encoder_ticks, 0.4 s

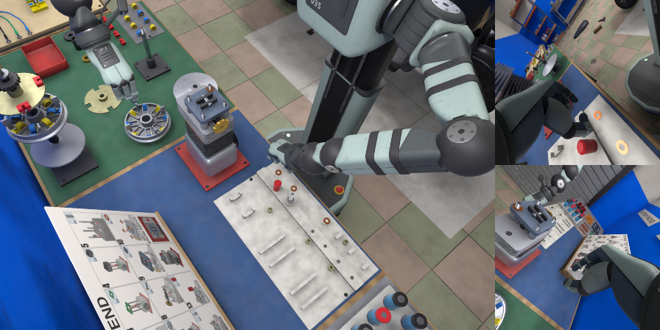R joints 116 11 33 50 -6 -68 -78, 615 -77 295, -1 0 -100, 0 100 0, 11, tips 13 23 105, 13 56 106, 5 37 63, -8 33 56. L joints 105 52 37 120 18 -9 -122, 348 153 56, 0 -1 -100, 3 100 -1, 15, tips 14 -20 91, 14 -59 91, 5 -37 62, -8 -34 55. Torso joints 825. Base. Camera 723 452 880, -31 -37 -88, -80 59 4
3373,2171,2429,2615,1978,1277,1156,11,13,23,105,13,56,106,5,37,63,-8,33,56,3241,2636,2473,3418,2250,1948,660,15,14,-20,91,14,-59,91,5,-37,62,-8,-34,55,825,0,0,2048

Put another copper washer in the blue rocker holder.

3373,2170,2429,2615,1979,1277,1157,10,13,23,105,12,56,106,5,37,62,-8,33,55,3231,2636,2467,3410,2243,1944,646,14,15,-20,91,14,-59,91,5,-37,61,-8,-33,55,825,0,0,2048
